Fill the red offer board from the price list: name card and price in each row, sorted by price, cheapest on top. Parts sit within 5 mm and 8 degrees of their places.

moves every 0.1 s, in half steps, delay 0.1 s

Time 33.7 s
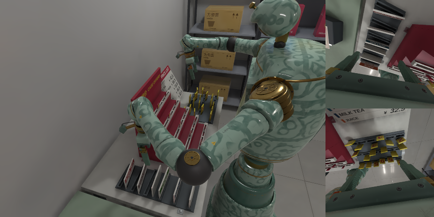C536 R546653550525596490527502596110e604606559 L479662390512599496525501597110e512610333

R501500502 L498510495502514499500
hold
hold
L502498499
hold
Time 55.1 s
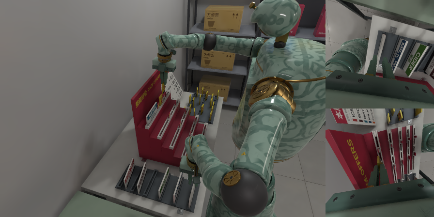C536 R494630484494600503594507467005e557589521 L521689372500600499406500534016e535601309

R501536502
R501544502e501536502
R502540499e503536501
R502528499
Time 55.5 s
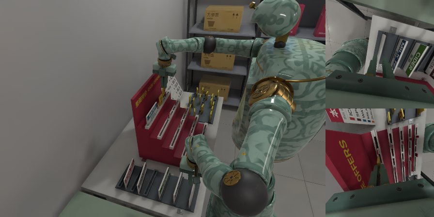C536 R495637484494600503594506467005e557594522 L522689372500600499406500534016e535601309

R500520500501500502500
R500518500
R500514500
R500508500
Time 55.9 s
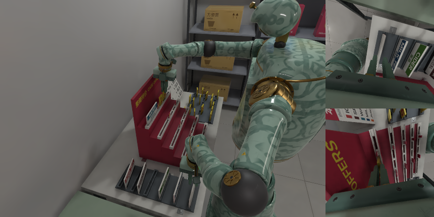C536 R495643484494600504594507467005e557599522 L522689372500600499406500534016e535601309

hold
hold
R501502502500500500511
hold
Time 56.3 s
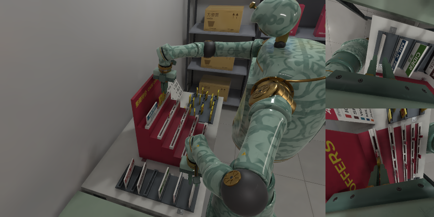C536 R495644484494600504594507467005e557599522 L522689372500600499406500534016e535601309

hold
R502498499
R502494499
R502488499
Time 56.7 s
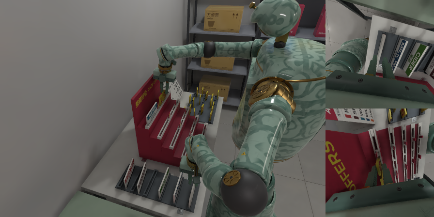C536 R495644484494600504594507467016e558599522 L521689372500600499406500534016e535601309

R503474501
R507454506
R520450519500502500500
R539464537
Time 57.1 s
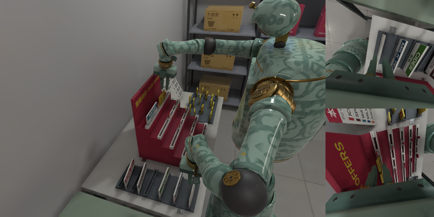C536 R496637485494600504594507467016e558596523 L521689372500600499406500534016e535601309

R554492556499502498500
R567522570498504496500
R573544574498504496500
R574556576499504498500
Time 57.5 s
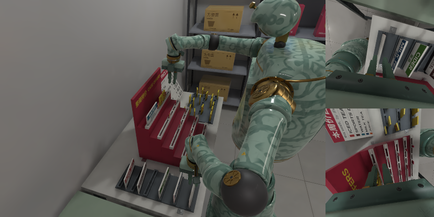C536 R508637497494600503593506464016e566594536 L521689372500600499406500534016e535601309

R575558573499504498500e579546563
R575558573500504496500e582546555
R573558574500504496500
R573558574498504496500
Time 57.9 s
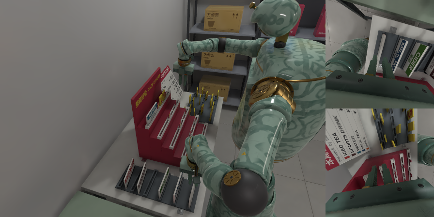C536 R524650513496600503592505462016e584603550 L522689372500600499406500534016e535601309

R573556572499504498500
R573558572499504498500
R573558572499504498500
R573558574501504497500
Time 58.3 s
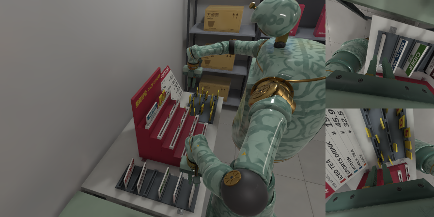C536 R540663529497600502591503459016e604610558 L522689372500600499406500534016e535601309

R573556574501504497500
R573556572499504498500
R571556573499504498500
R571556573499504498500
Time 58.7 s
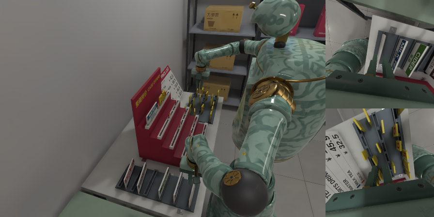C536 R556675545499600501590502457016e624611561 L522689372500600499406500534016e535601309

R569554570499504498500
R564548563500504500500
R552538551502504499500
R533524533
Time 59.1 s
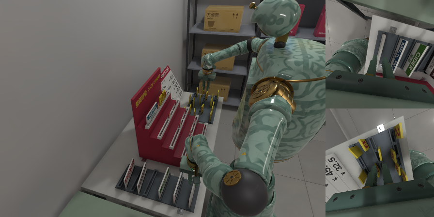C536 R570686559500600501589500454016e637608561 L522689372500600499406500534016e535601309

R516512517
hold
hold
hold
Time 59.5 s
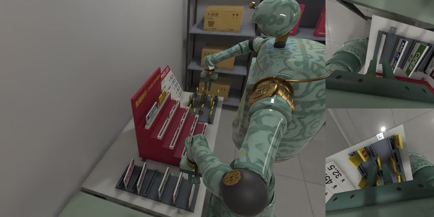C536 R573689563501600501589500454016e640607560 L522689372500600499406500534016e535601309

hold
R499510498500502500500
R499522498500504500500
R500526500
R500524500
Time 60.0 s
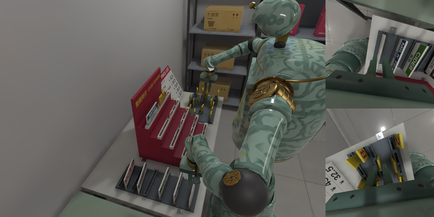C536 R573692562501600501588500452016e639608560 L522689372500600499406500534016e535601309

R500518500
R500512500
R500506500
R500502500500500500484
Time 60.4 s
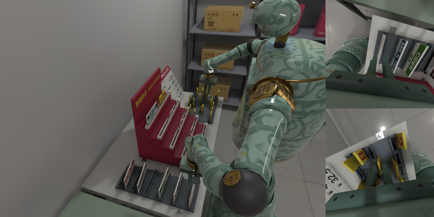C536 R573695563501600501588500452016e638610560 L522689372500600499406500534016e535601309

hold
hold
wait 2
R502494499
R502486499
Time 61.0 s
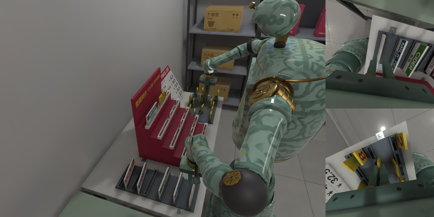C536 R573696563501600501588500452005e638611560 L522689372500600499406500534016e535601309

R499466498
R496444495
R484424485
R470412474498498501500
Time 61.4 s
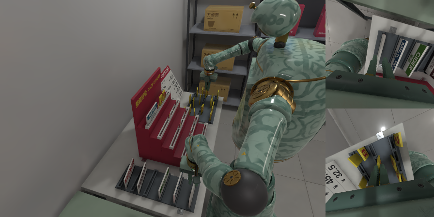C536 R572686562500600502588500452005e640608560 L522689372500600499406500534016e535601309

R455414459498496501500
R440422446500496500500
R429434436500494500500
R423444432501494502500
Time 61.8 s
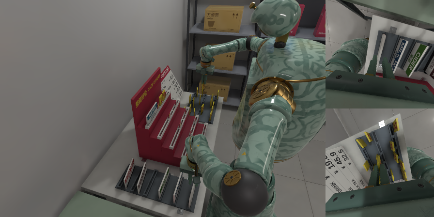C536 R561669552500600502589501454005e634606561 L522689372500600499406500534016e535601309

R419448429501496502500
R421448428501496502500
R421450428501494502500
R421450428499494503500
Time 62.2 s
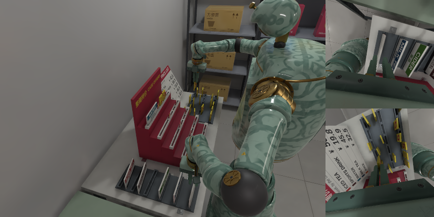C536 R544657537498600502590503457005e615608561 L522689372500600499406500534016e535601309

R419448429499494503500
R421448428502494504500
R421448428502496504500
R421450428501496502500
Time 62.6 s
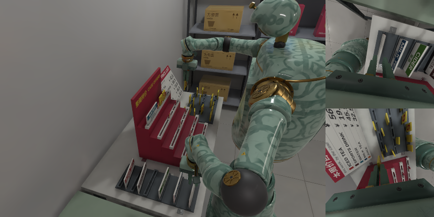C536 R526647522497600503592504461005e594604555 L521689372500600499406500534016e535601309

R421450428501494502500
R422450430502494504500
R426452435500496504500
R436458441500496504500
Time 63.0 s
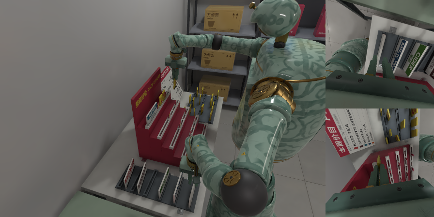C536 R509636507496600504593505465005e574596543 L521689372500600499406500534016e535601309

R455470459
R473482475
R487492491
R497498499
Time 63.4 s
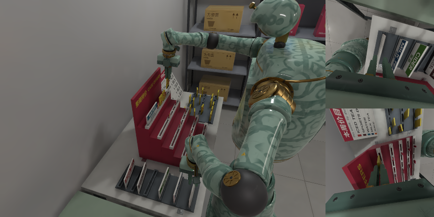C536 R500630499494600504594507466005e564591533 L521689372500600499406500534016e535601309

hold
hold
R500510500
R500522500500498500500
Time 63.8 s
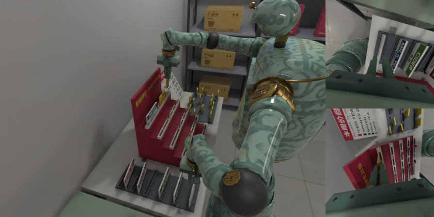C536 R500630499494600504594507466005e564591533 L522689372500600499406500534016e535601309

R502534499
R503542501
R503538501
R500528500
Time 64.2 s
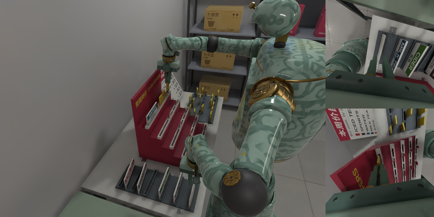C536 R500638499494600504594507467005e564596533 L521689372500600499406500534016e535601309

R500522500
R502520499
R502514499
R500508500
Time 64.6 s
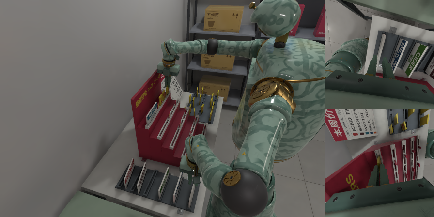C536 R500643499494600504594507467005e565600533 L521689372500600499406500534016e535601309

hold
hold
hold
R502500499500500500511 L501514502
L503528501
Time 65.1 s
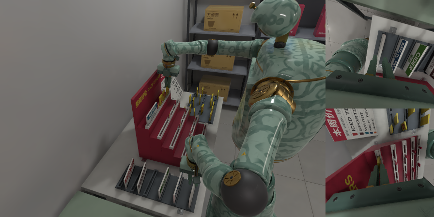C536 R500644499494600504594507467005e565600533 L521689372500600499406500534016e535601309

R500500500 L502534499
L499534498
R500492500 L500526500
R503482501 L502516499
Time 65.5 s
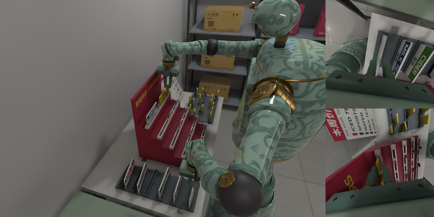C536 R500644499494600504594507467016e565601533 L522696372500600499406500534016e533605311

R506464504
R514450511e505472511 L500502500500500500484
R529458529499498498500e521480526
R544482544499496498500
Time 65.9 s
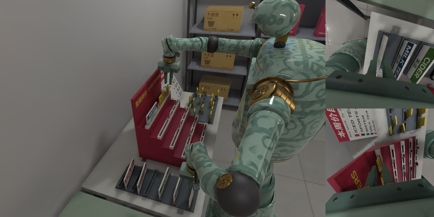C536 R501637500494600504594507467016e565596534 L522698372500600499406501534005e533606311

R558522555499496498500
R563558561500494496500
R561576562500494496500 L503494501
R560582558498496496500 L500486500
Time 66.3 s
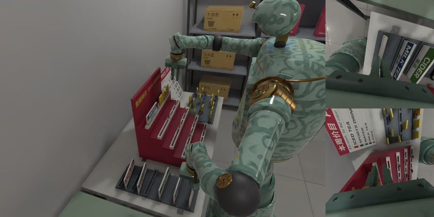C536 R513641511495600503595505470016e576600545 L522698372500600499406501534005e533606311

R559584557498496496500 L500466500500502500500
R559584557499496498500 L500444504500506500500
R559584557499496498500 L494424516500522500500
R561586556501494497500e574548517 L487414530499542498500
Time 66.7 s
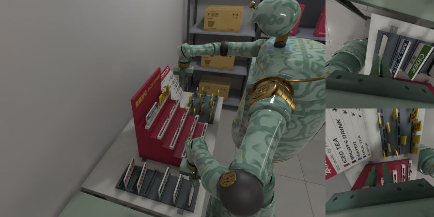C536 R525659523497600502596503473016e592611552 L521691372500600499407500536005e534603310

R559586557501494497500e571544511 L481418544497562499500
R557584557499496498500 L475428556498578501500
R553576553499496498500 L473438561500586500500
R549568546 L474446563500588500500
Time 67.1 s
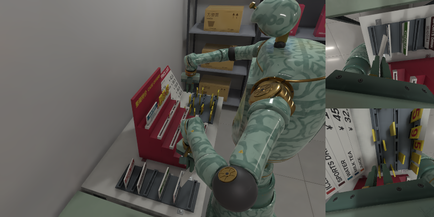C536 R538677535499600501597501477016e608620555 L517674381500600498430501571005e530602313

R535548533499498498500 L472452563500588500500
R520528519 L472452563500588500500
R509510509 L472454563500586500500e448500559
R503502503 L474454563500586500500e451498562
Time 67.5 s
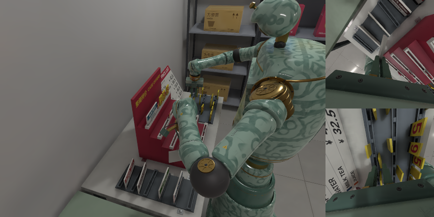C536 R546688543500600501598500479016e616623556 L511662395500600498489502599005e518607324

L474454563500586500500
L474456563502586499500
L474464563502586499500
L474470563501586502500
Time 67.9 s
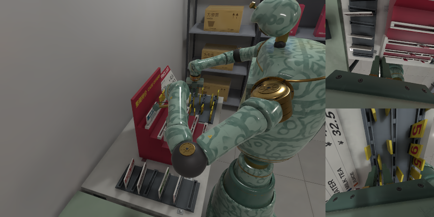C536 R546689543501600501598500479016e616623556 L505653409501600499551501586005e509606338

L474478563501586502500
L474482563500586500500
L474486563500588500500
L473486561503586501500e490524569
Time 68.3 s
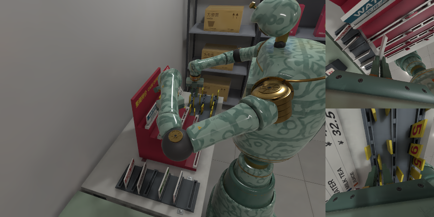C536 R546689543501600501598500479016e616623556 L499647423501600498593500537005e503608353

L476488557503578501500e494526564
L479490549501568502500e496518559
L485492535501550502500e498508543
L491494519501528502500e500506524
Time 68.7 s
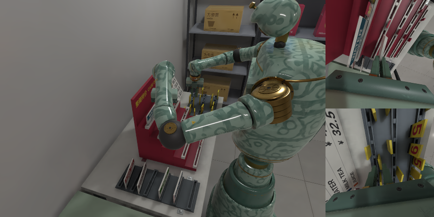C536 R546689543501600501598500479016e616623556 L494645435500600499598499479005e501612367

L496496506500512500500
hold
L502500499
hold
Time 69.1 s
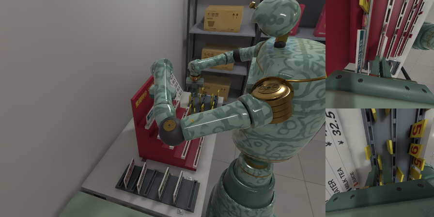C536 R546689543501600501598500479016e616623556 L493644438500600499594499466005e501613370

hold
hold
hold
R501498497
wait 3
L502508499
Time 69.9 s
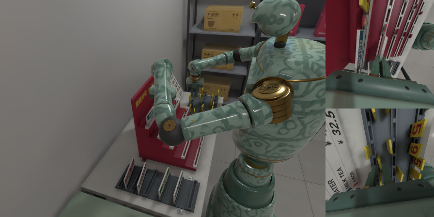C536 R546689543501600501598500479016e616623556 L493644438500600499594499466005e501613370

L502520499
L500536500
L500542500
L500538500498500501500
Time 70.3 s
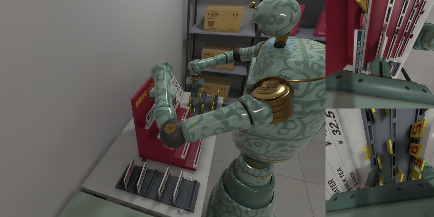C536 R546689543501600501598500479016e616623556 L493649438500600499594499466005e502617370

L502528499
L502522499
L500518500
L500512500
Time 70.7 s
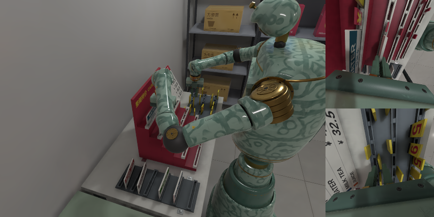C536 R546689543501600501598500479016e616623556 L493656438500600498594499466005e504622371

L500508500
L502504499
hold
hold
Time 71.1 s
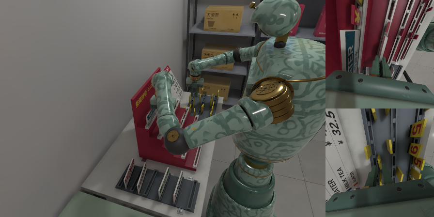C536 R546689543501600501598500479016e616623556 L493658438500600498594499466005e505624371

R500514500 L502500499500500500511
R500528500
R502536499
R502534499503502501500 L500498500
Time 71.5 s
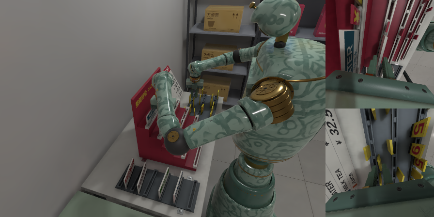C536 R546692543501600501598499479016e616624555 L493658438500600498594499466016e505624370

R502526499 L500490500
R500514500500500500500 L500478500
R500508500 L499454498500496500500
R500502500500500500484 L495430494500490500500
